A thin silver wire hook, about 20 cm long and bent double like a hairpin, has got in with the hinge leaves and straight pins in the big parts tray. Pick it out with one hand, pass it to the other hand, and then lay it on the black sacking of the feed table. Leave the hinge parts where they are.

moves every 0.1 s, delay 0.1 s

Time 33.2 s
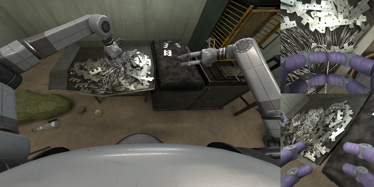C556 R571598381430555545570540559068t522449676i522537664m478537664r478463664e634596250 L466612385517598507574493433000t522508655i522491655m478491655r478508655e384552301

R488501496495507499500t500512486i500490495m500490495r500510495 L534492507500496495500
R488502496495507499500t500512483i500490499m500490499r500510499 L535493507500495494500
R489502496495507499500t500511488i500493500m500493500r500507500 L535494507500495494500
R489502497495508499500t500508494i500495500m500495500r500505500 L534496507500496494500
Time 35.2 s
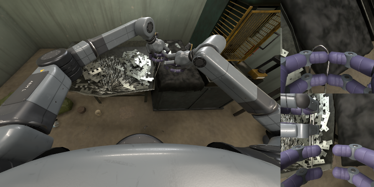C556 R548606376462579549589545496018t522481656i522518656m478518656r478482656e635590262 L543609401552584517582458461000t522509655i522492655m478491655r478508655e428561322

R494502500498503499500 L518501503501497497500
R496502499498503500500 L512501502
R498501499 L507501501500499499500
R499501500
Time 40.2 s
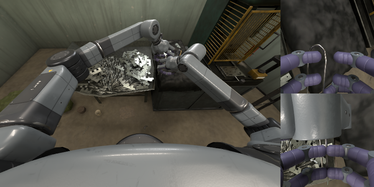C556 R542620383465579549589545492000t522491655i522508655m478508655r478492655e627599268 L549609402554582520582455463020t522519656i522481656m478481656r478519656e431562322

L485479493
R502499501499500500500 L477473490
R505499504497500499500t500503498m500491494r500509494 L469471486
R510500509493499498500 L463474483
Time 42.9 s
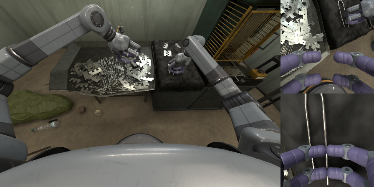C556 R572643404472596505594529483000t522491656i522507656m478508655r478492656e612593296 L492589372554582520582455463020t522519656i522481656m478481656r478519656e377557293

R500498499t500497500i500503500m500503500r500497500
Rt500496500i500504500m500504500r500496500
R500498500t500492500i500509500m500508500r500492500
R500496500i500509500m500508500r500492500
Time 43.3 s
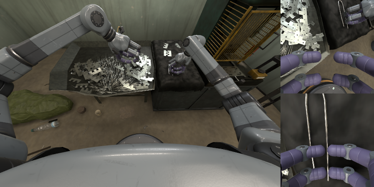C556 R572642404471596505594529483005t522487656i522511656m478511656r478488656e612593295 L492589372554582520582455463020t522519656i522481656m478481656r478519656e377557293

R500492500
R500484499501501500500
R500476498502501500500m500502500
R501467494504501500500
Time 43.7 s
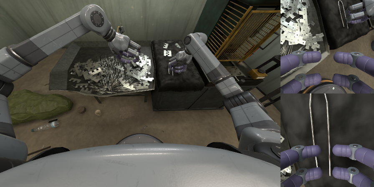C556 R572635404471596507594529483019t522481656i522519656m478518656r478481656e613592295 L492589372554582520582455463020t522519656i522481656m478481656r478519656e377557293

R502460488506502500500
R502459479509503501500
R503461473511504501500e533493464
R504467469513505501500
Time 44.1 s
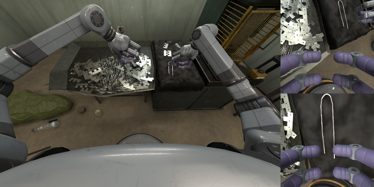C556 R572620398472594518593532483019t522481656i522519656m478519656r478481656e620591289 L492589372554582520582455463020t522519656i522481656m478481656r478519656e377557293

R503473468514505501500
R502480471513504501500
R502486476512504501500
R501491483509503501500
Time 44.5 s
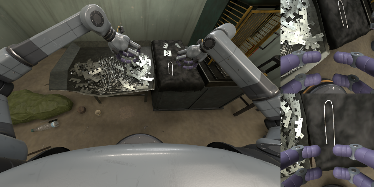C556 R574608385473587542592536483019t522481656i522519656m478519656r478481656e638583264 L492589372554582520582455463020t522519656i522481656m478481656r478519656e377557293

R500495489505501500500
R500498495502500500500
hold
hold
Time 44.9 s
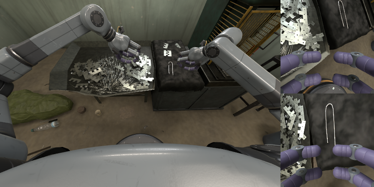C556 R574607382474585546591537484019t522481656i522519656m478519656r478481656e641579259 L492589372554582520582455463020t522519656i522481656m478481656r478519656e377557293

hold
hold
hold
hold
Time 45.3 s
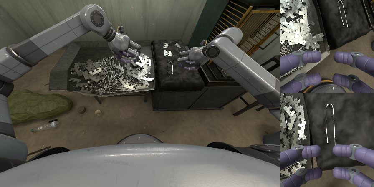C556 R574607382474585546591537484019t522481656i522519656m478519656r478481656e640580259 L492589372554582520582455463020t522519656i522481656m478481656r478519656e377557293

hold
hold
hold
hold
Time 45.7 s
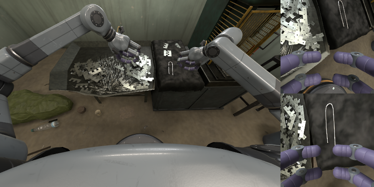C556 R574607382474585546591537484019t522481656i522519656m478519656r478481656e640580259 L492589372554582520582455463020t522519656i522481656m478481656r478519656e377557293

done
